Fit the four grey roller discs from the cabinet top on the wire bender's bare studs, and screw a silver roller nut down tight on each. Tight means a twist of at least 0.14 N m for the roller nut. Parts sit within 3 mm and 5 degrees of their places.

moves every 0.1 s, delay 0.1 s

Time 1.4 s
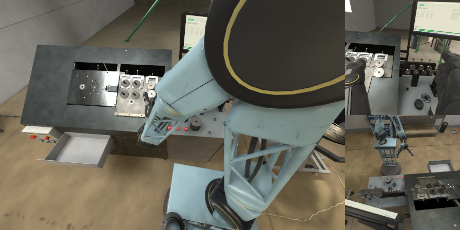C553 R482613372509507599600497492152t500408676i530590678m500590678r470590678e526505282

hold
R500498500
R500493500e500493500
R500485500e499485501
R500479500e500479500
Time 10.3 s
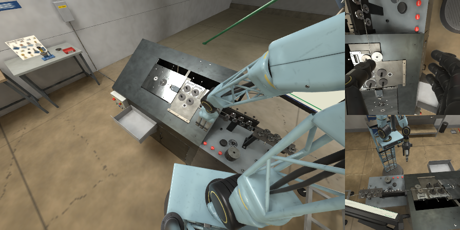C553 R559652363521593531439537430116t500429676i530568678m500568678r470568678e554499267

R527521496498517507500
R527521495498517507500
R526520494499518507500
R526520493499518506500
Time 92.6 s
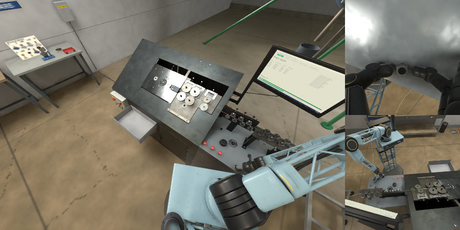C553 R653768309503600507598498478034t500470658i530622660m500527660r470622660e668585296

Rt500511500m500490500
Rt500509500m500495500
Rt500497499m500499499
Rt500498498i500502498m500495497r500502498
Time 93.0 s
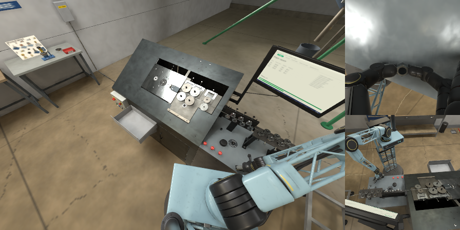C553 R653768309503600507598498478020t500478659i530621660m500521661r470621660e668585296

Rt500500497i500498501m500491495r500499501
Rt500504497i500494504m500491496r500495504
Ri500493505m500493497r500493506
Rt500506498i500496503m500492497r500491506
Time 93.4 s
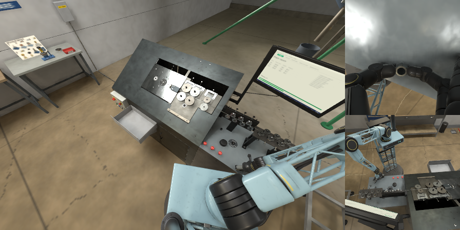C553 R653768309503600507598498478020t500475657i530615665m500518659r470619662e668585296

Ri500498502r500492506
Rt500506498i500498501r500493505
R499499500t500506498m500491497
R499488500500499502500i500498501
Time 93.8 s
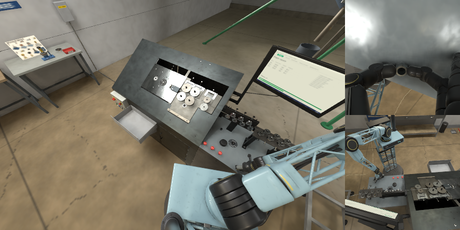C553 R653768309504600506598497478019t500476657i530609669m500518659r470613667e667584297

R499473500500498502500i500495503
R500459502500496501500i500494503
R499452504500493501500
R493453515502490500500i500496502
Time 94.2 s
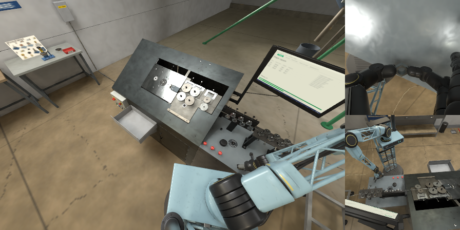C553 R653757309503600506598498482019t500476657i530604672m500518660r470606672e662573297

R485457526504488498500i500495502
R479464534506486497500
R476470540507485497500i500495502m500490495
R475476542508485496500
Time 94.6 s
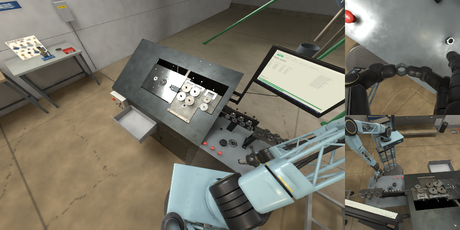C553 R647738319504599512600496499019t500476657i530598675m500518660r470606672e652555297

R474478543509484495500
R473480544509484494500
R472481544509485494500
R472483545509485494500e490496511
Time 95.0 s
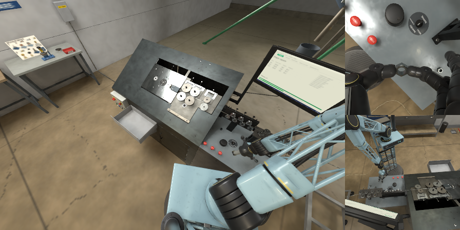C553 R635728338508596525597487522019t500476657i530596676m500518660r470606672e645548301

R472484544509485493500e489497515
R472484544509486492500e485498520
R472484545509486491500
R471484545508486491500
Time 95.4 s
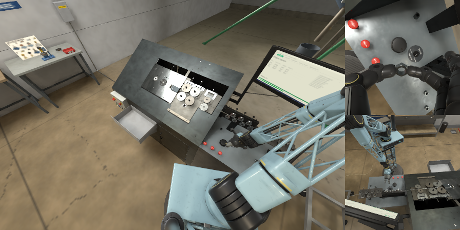C553 R623721357511591539587473540019t500476657i530596676m500518660r470606672e638546309

R472484544507486491500
R472484544506487491500
R472484545506487490500
R472484545505487489500
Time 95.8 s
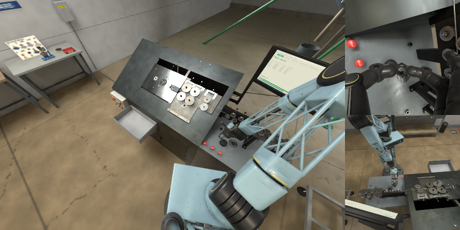C553 R610714377513585551573457553019t500476657i530596676m500518660r470606672e625543321

R472484545504487490500
R472484545503487490500
R472484545502487490500
R473484545502488489500e460493518
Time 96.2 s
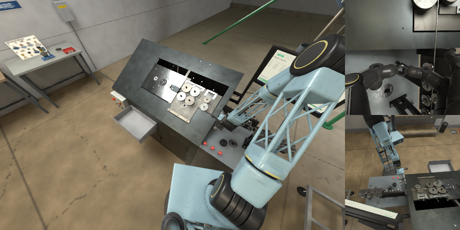C553 R598707397515580559553444563019t500476657i530596676m500518660r470606672e608540332

R473483545501488489500
R473484545500488490500
R473484546499488491500
R474484547498488491500
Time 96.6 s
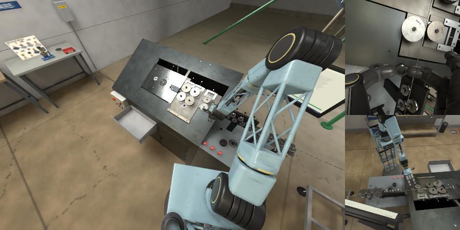C553 R586700416515576563531436570019t500476657i530596676m500518660r470606672e590537339

R475484547497488491500
R476485544497489491500e458499508
R477486542497489492500e460501508
R479487539496490492500e458503508
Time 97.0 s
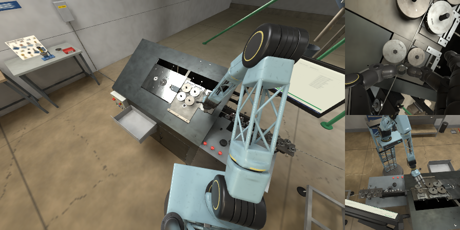C553 R575693436514577562509436577019t500476657i530596676m500518660r470606672e572536343

R481488537496491493500e456505508
R481490535497491493500
R482491534497491493500
R483492533496492494500
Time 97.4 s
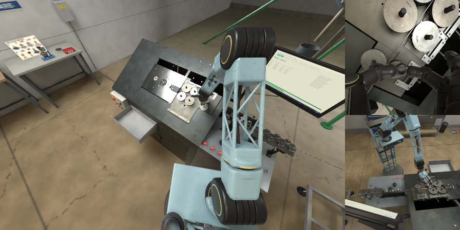C553 R566689453513579560490441580019t500476657i530596676m500518660r470606672e553538346

R484493533496493494500
R485497532495493493500
R486500532493494492500e452530512
R488504531492495492500e458535514
